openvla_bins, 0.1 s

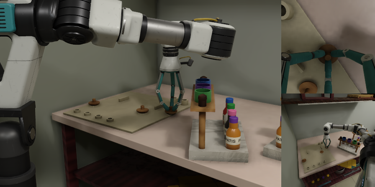R 118 53 1463, 3 97 26, -23 26 -94, 14, tips 0 -15 199, 11 7 200, -11 7 200. Base. Camera 467, -3 -97 -26

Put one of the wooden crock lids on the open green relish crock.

128 128 128 128 128 128 0 128 129 128 130 129 127 129 127 127 128 128 128
